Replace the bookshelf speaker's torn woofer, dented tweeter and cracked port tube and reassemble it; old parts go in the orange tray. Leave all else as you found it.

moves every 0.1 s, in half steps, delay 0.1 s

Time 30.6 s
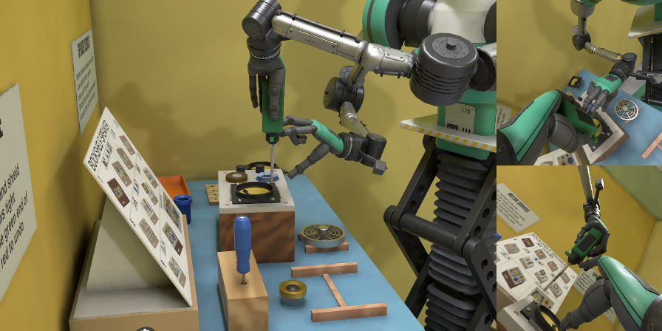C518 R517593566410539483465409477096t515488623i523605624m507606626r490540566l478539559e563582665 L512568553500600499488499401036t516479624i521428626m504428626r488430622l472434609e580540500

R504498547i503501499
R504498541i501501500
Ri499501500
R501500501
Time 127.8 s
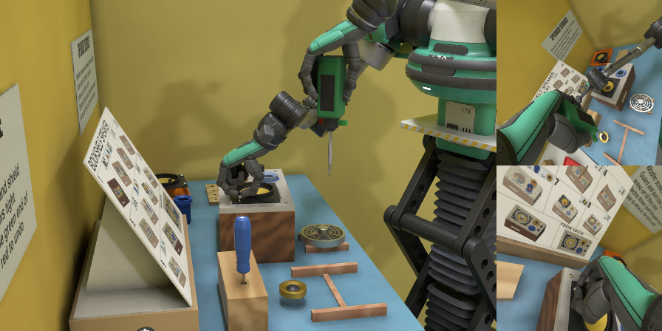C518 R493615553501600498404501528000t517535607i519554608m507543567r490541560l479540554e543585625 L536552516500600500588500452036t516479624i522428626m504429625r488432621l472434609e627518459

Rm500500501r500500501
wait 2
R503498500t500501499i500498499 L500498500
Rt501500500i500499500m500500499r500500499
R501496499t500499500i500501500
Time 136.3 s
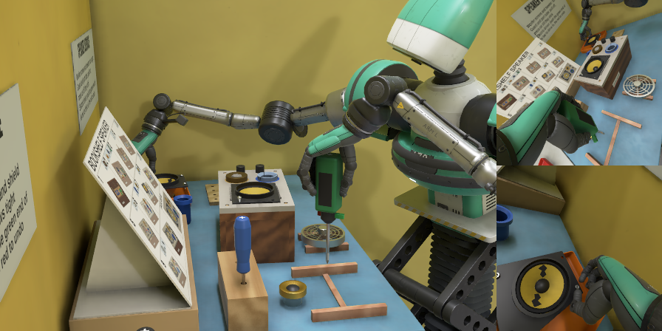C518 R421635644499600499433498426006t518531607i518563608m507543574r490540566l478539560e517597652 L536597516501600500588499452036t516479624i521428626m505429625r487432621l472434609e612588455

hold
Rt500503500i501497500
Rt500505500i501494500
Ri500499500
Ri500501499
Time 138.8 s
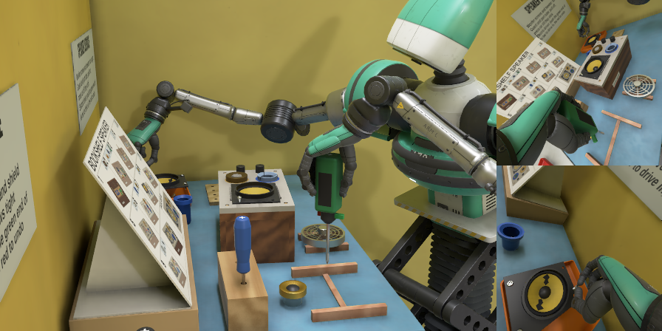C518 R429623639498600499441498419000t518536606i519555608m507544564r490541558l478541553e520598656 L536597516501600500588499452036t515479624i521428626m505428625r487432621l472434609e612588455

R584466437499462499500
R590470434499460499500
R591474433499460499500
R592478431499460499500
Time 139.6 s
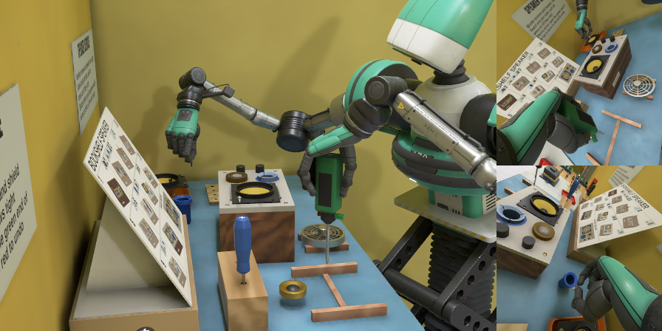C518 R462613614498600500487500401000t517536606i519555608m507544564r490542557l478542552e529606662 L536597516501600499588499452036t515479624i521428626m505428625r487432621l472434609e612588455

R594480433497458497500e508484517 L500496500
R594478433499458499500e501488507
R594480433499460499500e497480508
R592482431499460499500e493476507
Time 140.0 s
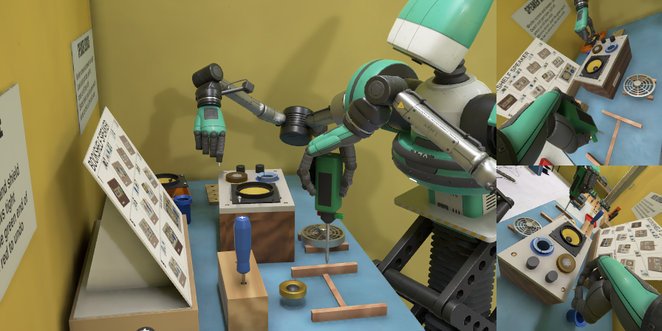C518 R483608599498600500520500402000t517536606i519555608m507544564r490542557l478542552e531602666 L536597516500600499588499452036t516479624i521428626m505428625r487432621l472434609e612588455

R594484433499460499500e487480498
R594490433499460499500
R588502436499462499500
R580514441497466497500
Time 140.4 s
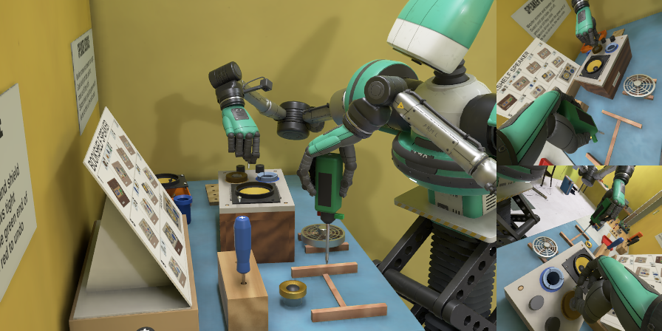C518 R500606587498600500543501410000t517536606i519555608m507544564r490542557l478542552e529599666 L536597516500600499588499452036t516479624i521428626m505428625r487432621l472434609e612588455

R554524461497476497500
R527528479499488499500
R510522493
R503512497
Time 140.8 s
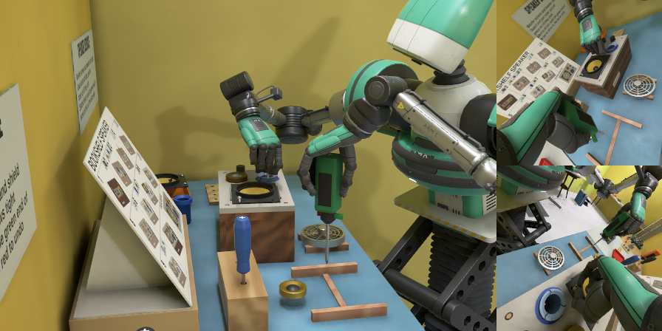C518 R509611580499600500555500417000t517536606i519555608m507544564r490542557l478542552e527601663 L536597516500600499588499452036t516479624i521428626m505428625r487432621l472434609e612588455

hold
hold
hold
R501498501
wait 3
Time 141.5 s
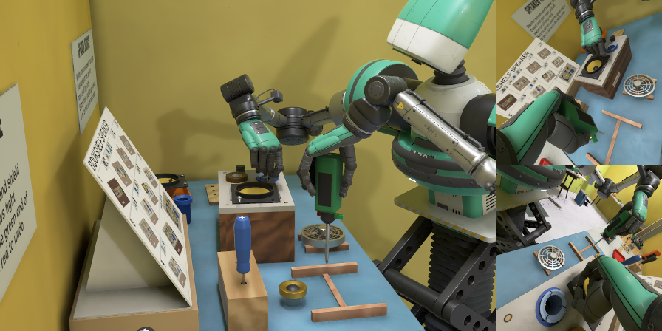C518 R509612580499600499555500417000t517536606i519555608m507544564r490542557l478542552e528602663 L536597516500600499588499452036t516479624i521428626m505428625r487432621l472434609e612588455

R500502497
R500504497
R500508497
R500508500i500497499
R501506501t500503498i500498499m500500501r500500501l501499501
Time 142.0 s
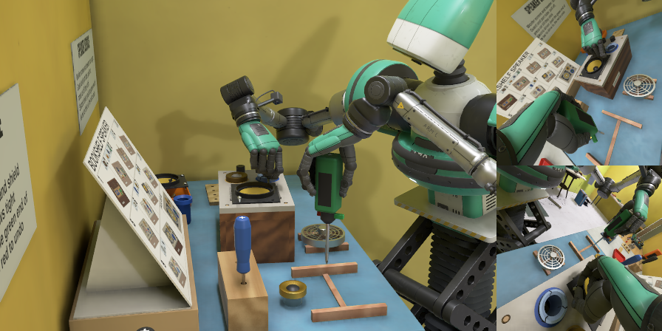C518 R509614579499600499555500417000t517536606i519555608m507544564r490542557l478542552e528603663 L536597516500600499588499452036t516479624i521428626m505428625r487432621l472434609e612588455

Rm500500502r500500502l501499502
Rm500500503
hold
hold
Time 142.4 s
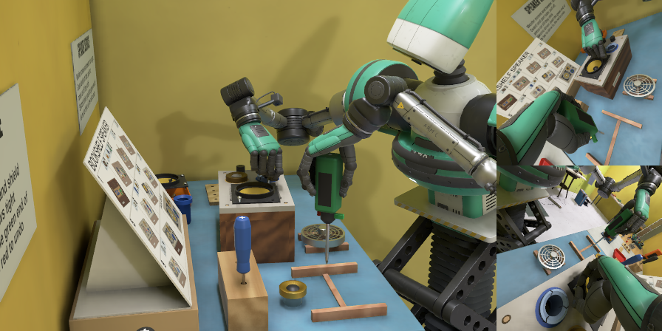C518 R509614579499600499555500417000t517537606i519555608m507544567r490542559l479541554e528603663 L536597516500600499588499452036t516479624i521428626m505428625r487432621l472434609e612588455

R500500500
hold
R500502500
R500504500
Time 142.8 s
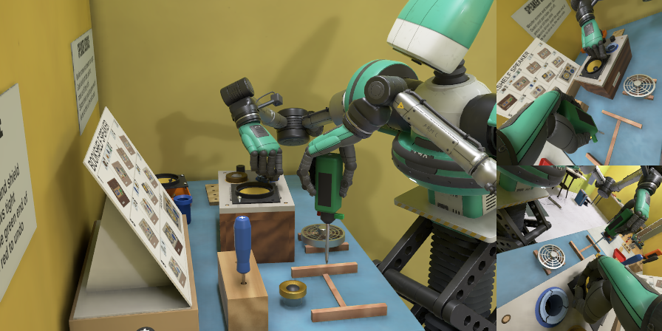C518 R509614579499600499555500417000t517537606i519555608m507544567r490542559l479541554e528603663 L536597516500600499588499452036t516479624i521428626m505428625r487432621l472434609e612588455

hold
R501502501
hold
hold
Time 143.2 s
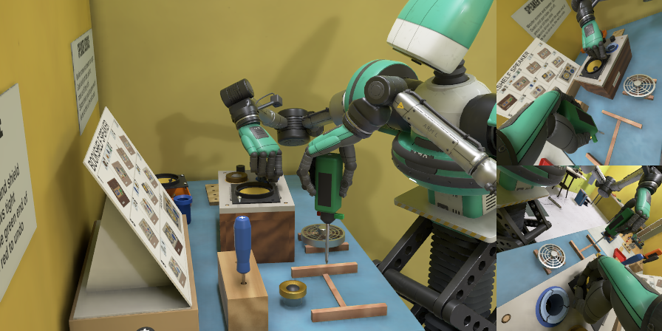C518 R509615579499600499555500417000t517536606i519555608m507544567r490542560l479541554e528603663 L535597516500600499588499452036t516479624i521428626m505428625r487432621l472434609e612588455

R503498500t500502499i500498499r500500501l500500501
R503496500t500501500i500499500r500500501l500500501
Rt500499500i500501500r500500499l500500499 Lt503462486i500521494m500514495r501504499
R500494500t500499500i500502500r500500499l500500499
R500482500t500498500i499503500
R496470504500502500500t500496500i499506500m500500502r500500502l501499502
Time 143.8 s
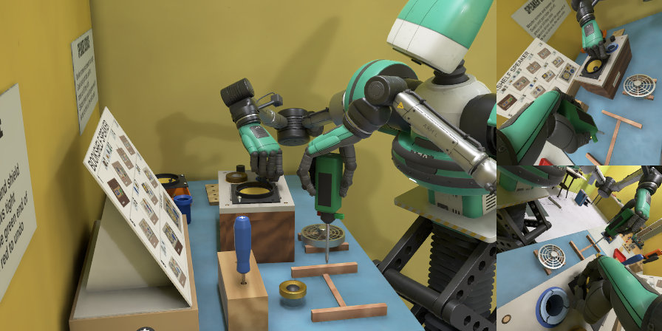C518 R509614579499600499555500417000t517536606i519556608m507544567r490542559l478541554e528603663 L536597516500600499588499452036t516479624i522428626m504428625r487432621l472434609e612588455

R479466521500510500500m500499504r500500503l501499504
R459470541500520500500t501498500m499499505r500500503
R439482558500528500500r500500502l500499503
R430498566500532500500m500500502r500500502l500500502
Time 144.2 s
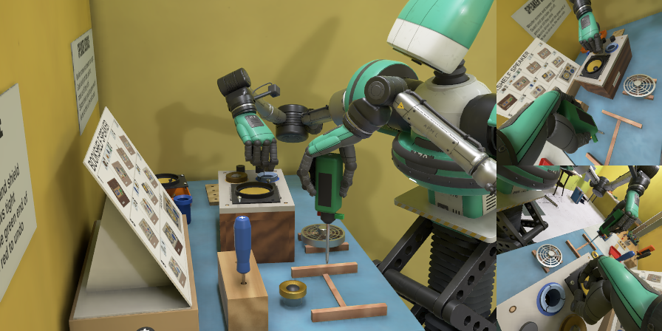C518 R504608584499600499547500412005t517532606i518562608m506543572r490541563l479540557e529600666 L536597516500600499588499452036t516479624i522428626m504428625r487432621l472434609e612588455

R427512569500534500500m500500502r500500502
R426518570500536500500l501500501
R425520572500536500500r500499501
R425524572500536500500r500499501
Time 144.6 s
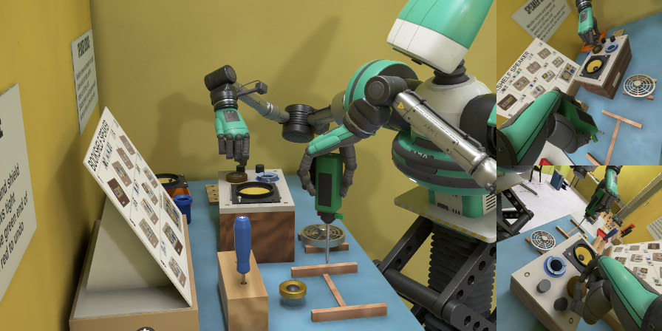C518 R491609597500600499527499404005t518532606i518562608m506543574r490541565l479539559e534602668 L536597516500600499588499452036t516479624i522428626m504428625r487432621l472434609e612588455

R426526570503534500500
R426526570503534500500
R426528570501536501500r500500501
R426530570501536501500
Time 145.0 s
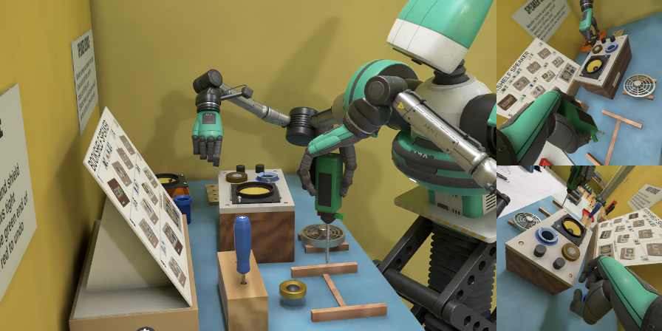C518 R475614611500600499503499400005t518532606i518562608m506543574r490540565l479539559e536604669 L536597516500600499588499452036t516479624i522428626m504428625r487432621l472434609e612588455

R426534570501534501500
R429538567501534501500
R436548560501530501500
R447552549501526501500
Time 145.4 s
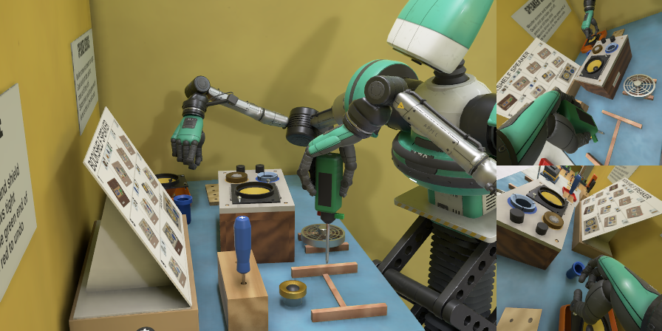C518 R459622627500600498475498403005t518532606i518562608m506543574r490540566l479539559e536604669 L536597516500600499588499452036t516479624i522428626m504428625r487432621l472434609e612588455

R466546531501516501500
R483536514501508501500
R494520503
R499510501
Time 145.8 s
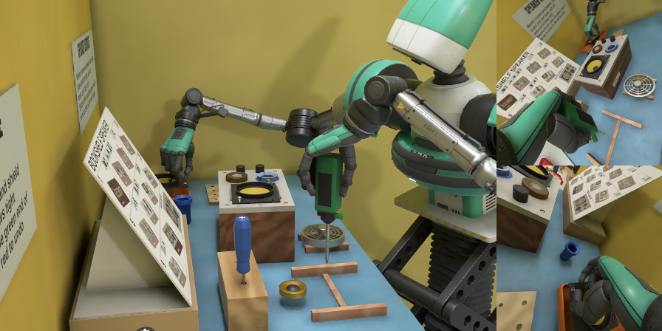C518 R453630633500600499466499406005t518532606i518562608m506543574r490540566l479539559e536605668 L535597516500600499588499452036t516479624i522428626m504428625r487432621l472434609e612588455

hold
hold
hold
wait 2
R503504500
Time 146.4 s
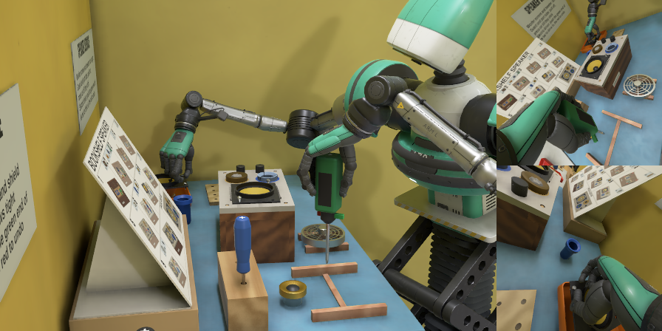C518 R452631633500600499466499406005t518532606i518562608m506543574r490540566l479539559e536606668 L536597516500600499588499452036t516479624i522428626m504428625r487432621l472434609e612588455

R504510499499502501500
R504514499
R501514499
R500510500
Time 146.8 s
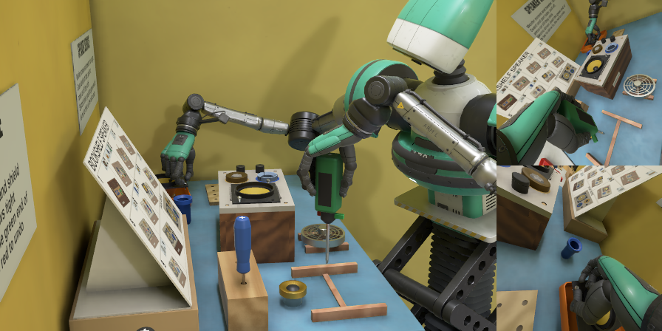C518 R453634633499600498465498406005t518532606i518562608m506543574r490540566l479539559e538608668 L536597516500600499588499452036t516479624i522428626m504428625r487432621l472434609e612588455

hold
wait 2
Rt500505500i501495500
hold
Ri501495500
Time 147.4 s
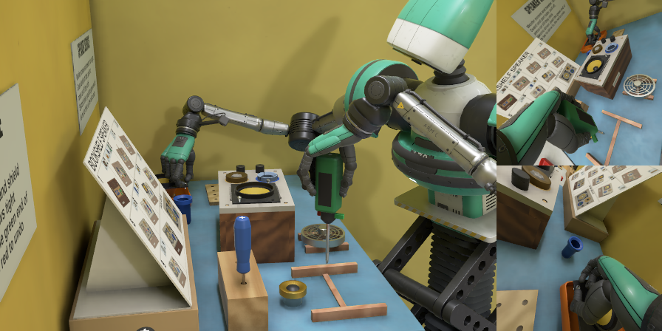C518 R453635633499600498465498406002t518534606i518560608m506543574r490540566l479539559e538608668 L536597516500600499588499452036t516479624i522428626m504428625r487432621l472434609e612588455

Ri500495500
Rt500496500i500495500
Rt500497500i500499499
Rt500501499i500498498m500500499r500500499l500500499
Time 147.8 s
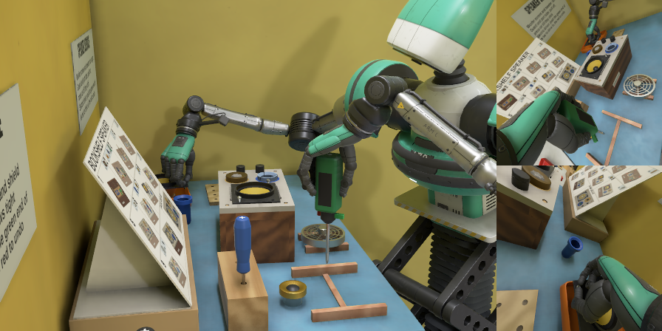C518 R453634633499600498465498406000t518534606i519554608m506543574r490540566l479539559e538608668 L536597516500600499588499452036t516479624i522428626m504428625r487432621l472434609e612588455

Rt501505499i501497498m500500497r500500497l500500497
hold
Rt500503499m500500497r500500497
Rt500503498i500496498m500500497r500500497l501501498
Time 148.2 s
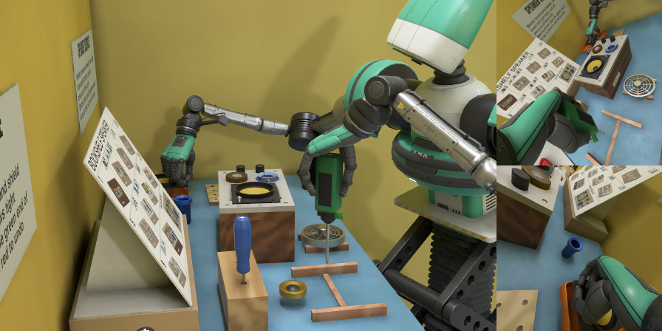C518 R453634633499600498465498406000t518535606i519554608m506543572r490540564l479539557e538608668 L536597516500600499588499452036t516479624i522428626m504428625r487432621l472434609e612588455

Rm500500497l501501498
Rm500500497r500500497l500501498
R501494501
R501486501m500500497r500501497l500500498
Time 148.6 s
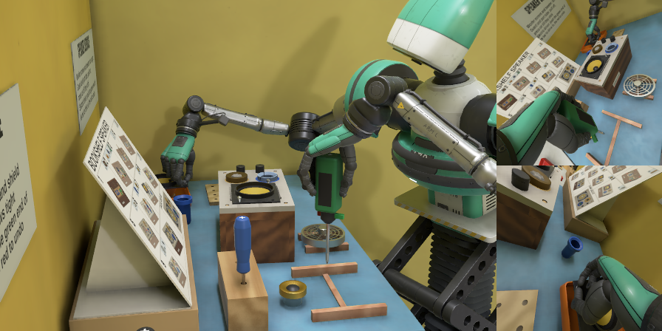C518 R453634633499600498465498406000t518535606i519554607m506543568r490540561l479540555e538608668 L536597516500600499588499452036t516479624i522428626m504428625r487432621l472434609e612588455

R500478500
R500476500
R500482500t500504498m500501499r500501499l500501499
Rt500503499i500498499m500501500l500501500
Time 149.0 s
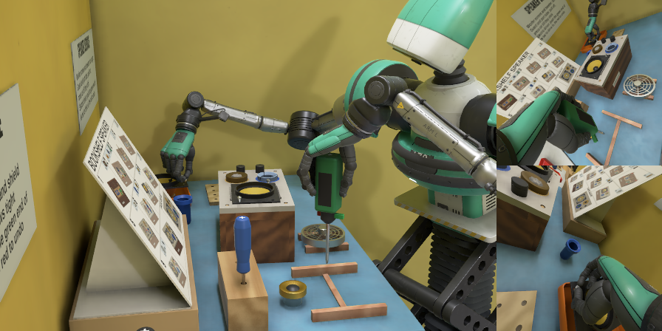C518 R453631633499600498465498406000t518535606i519554607m506543565r490541558l479540553e537607668 L536597516500600499588499452036t516479624i522428626m504428625r487432621l472434609e612588455

Rm500501501r500500501l500500501
Rm500500502r500500502
Rm500500502l501499502
R503494500 L503494500
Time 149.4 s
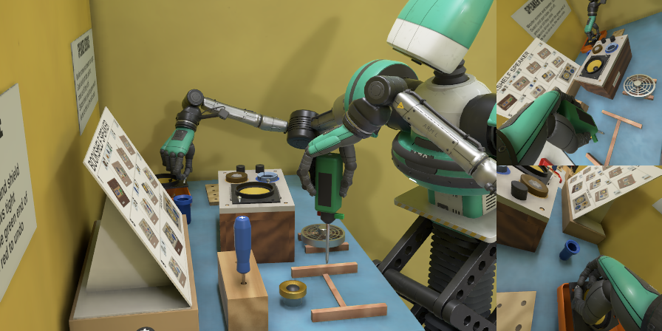C518 R453630633499600498465498406000t518535606i519554608m506544566r490541559l478541553e537606668 L536597516500600499588499452036t516479624i522428626m504428625r487432621l472434609e612588455

R503484500e501490499 L503484500e499494504
R501472501e500478497 L501470501e500484508
R500458500e500464494 L503456503e503470514
R501452501501500501500e500456494 L503450503e506460514
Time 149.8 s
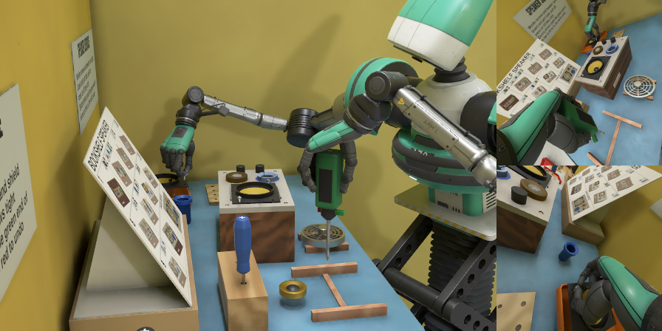C518 R453627633499600498465498406000t518535606i519554608m506544567r490542560l479540555e537604668 L536594516500600499588499452036t516479624i522428626m504428625r487432621l472434609e612587456

R501442501e501450496 L503440500499500501500e504454513
R503446500e500452497 L500444500e504454513
R500452500e500454497 L500450500e506458511
R500456500e501454499 L500456500e507458510
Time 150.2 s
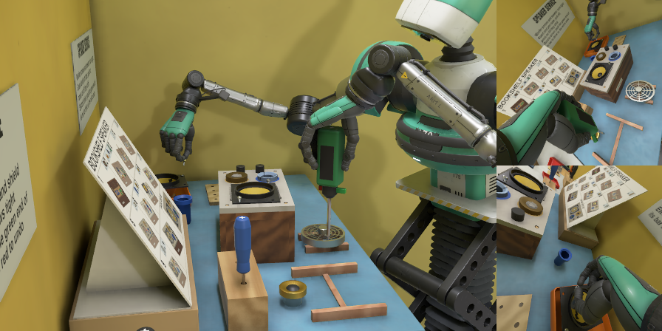C518 R453615633498600499465498406000t518535606i519554608m506544567r490542560l479540555e537592667 L536582516500600499588499452036t516479624i522428626m504428625r487432621l472434609e613576459

R500456500e501456499 L500456500e507458510
R501458501e503456497 L501456501e507460510
R501458501e503456497 L501456501e507458510
R500458500e503454497 L500454500e506458509
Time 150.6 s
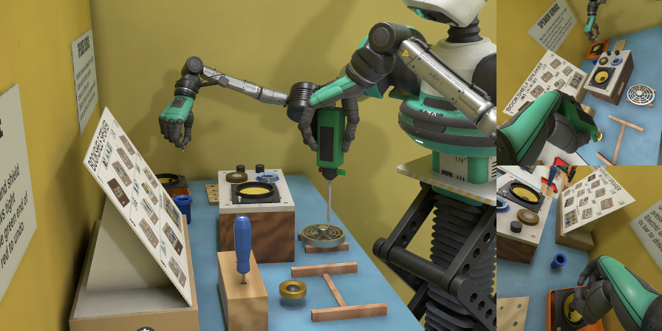C518 R453607633498600499465498406000t518535606i519554608m506544567r490542560l479540555e537585667 L536575516500600499588499452036t516479624i522428626m504428625r487432621l472434609e614570461

R500458500e500454497 L500456500e506458509
R500458500e501456496 L500456500e506458509
R501456499e501454496 L500454500e506458509
R501454499e500452497 L500452500e503456509
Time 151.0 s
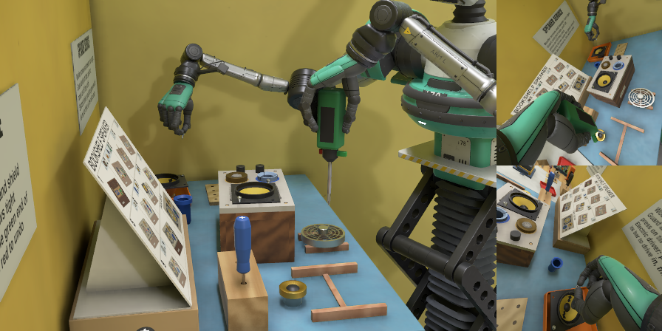C518 R453599633498600499465498406000t518535606i519554608m506544567r490542560l479540555e537576666 L536566516500600498588499452036t516479624i522428626m504428625r487432621l472434609e615561462

R501456501e500454497 L500454500e503458509
R501458501e501456496 L500458500e503460509
R500460500e500456494 L500460500501500499500e504462507
R500468500e501458496 L499466499e506464509
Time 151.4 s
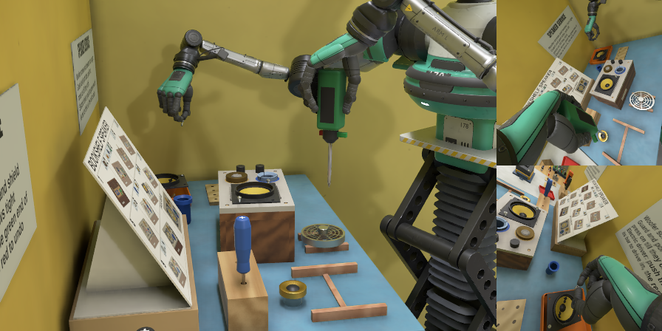C518 R453588633498600499465498406000t518535606i519554608m506544567r490542560l479540555e537564665 L536556516500600499588499452036t516479624i522428626m504428625r487432621l472434609e616550465

R500482500e501470496 L500478500e503480506
R500492500501500499500e500486497
hold
hold
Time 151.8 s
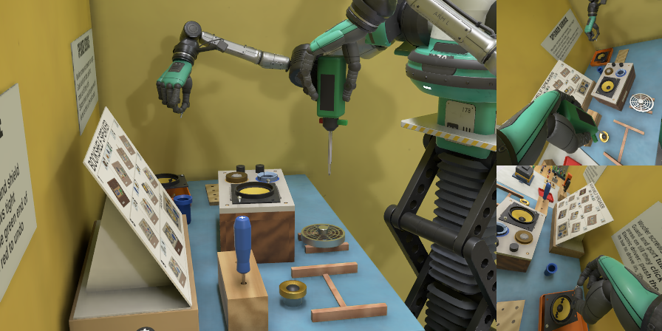C518 R453585633499600499465499406000t518535606i519554608m506544567r490542560l479540555e537560664 L536552516501600499588499452036t516479624i522428626m504428625r487432621l472434609e617548466

hold
L501494499
R504496499
R510502487500504500500
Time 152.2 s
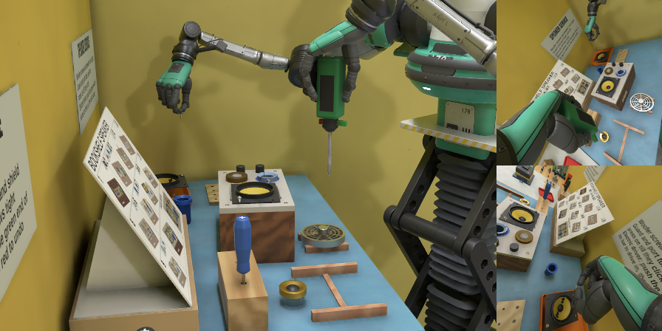C518 R453585633499600499465499406000t518535606i519554608m506544567r490542560l479540555e537560664 L536553516501600499588499452036t516479624i522428626m504428625r487432621l472434609e617548466

R520510472500510500500
R536518451500516500500
R549522432499520501500
R557526421497524500500
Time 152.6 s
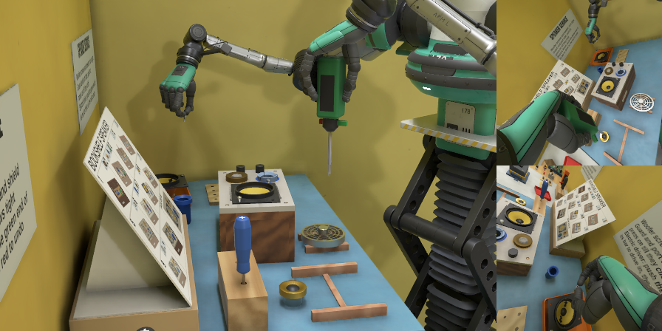C518 R457587628499600500459499409000t518535606i519554608m506544567r490542560l479540555e541564665 L536552516501600499588499452036t516479624i522428626m504428625r487432621l472434609e617548466

R560530416499526499500
R560530416499526499500i501497498m500500501r500500501
R560530416499526499500i501496498r499500500
R560530416499528499500t500503499m500500499l500501499e537542480
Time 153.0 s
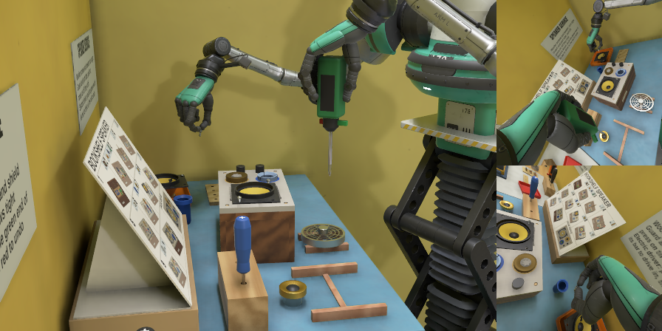C518 R468593611499600499444499417000t518535606i519554608m506544567r490542560l479540555e551574665 L536552516501600499588499452036t516479624i522428626m504428625r487432621l472434609e617548466

R560532416500528500500t500504499r500500498
R561534417500526500500m500500498r500501498l500501498
R560536418500524500500m500500498
R556540425497524500500
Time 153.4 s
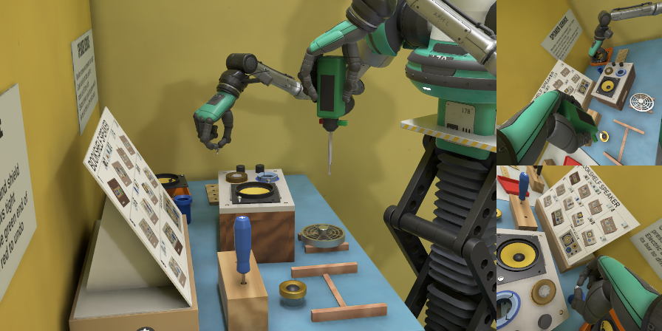C518 R480600594500600499429499430000t517535607i519553608m506544566r490542559l478541553e557582661 L536552516501600499588499452036t516479624i522428626m504428625r487432621l472434609e617548466

R549540435499522501500
R533536456500514500500
R517528477500506500500
R506518492
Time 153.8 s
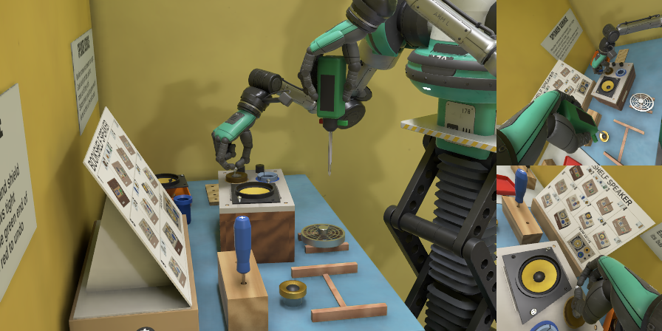C518 R489608581499600498419498441000t517535607i519553608m507544565r490542558l478541553e562588655 L536552516501600499588499452036t516479624i522428626m504428625r487432621l472434609e617548466

R503510497
R500502500500500500500
hold
hold
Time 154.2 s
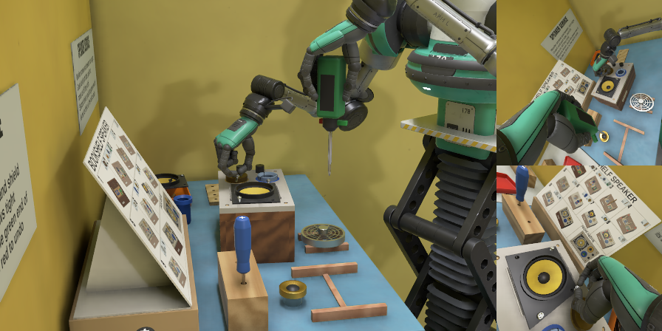C518 R490611580500600498418499442000t517535607i519553608m507544565r490542558l478541553e563588654 L536552516501600499588499452036t516479624i522428626m504428625r487432621l472434609e617548466

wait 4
R500500500497500494500t501505497r500500499
R499502501494500486500 Lr501503500
R497504503490500479500
R497506503489500474500
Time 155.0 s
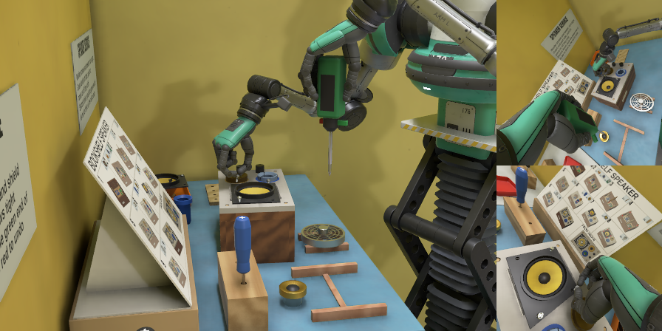C518 R490611579506600495419502442000t518535607i519554608m507544565r490542557l478541552e563588654 L536552516501600499588499452036t516479624i522428626m504428625r488432622l472434609e617548466

R497504503489502477500
R497500500493502484500 Lr500505499
R500500500496500490500
hold
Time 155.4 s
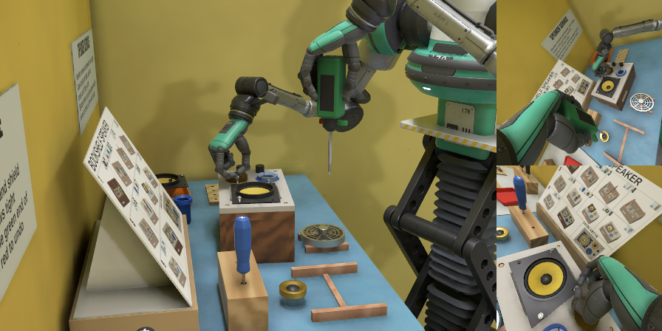C518 R490612579519597489419510442000t518535607i519554608m507544565r490542557l478541552e560588652 L536552516501600499588499452036t516479624i522428626m504428625r487432622l472434609e617548466

hold
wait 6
R499502501
R500506500
R500510500
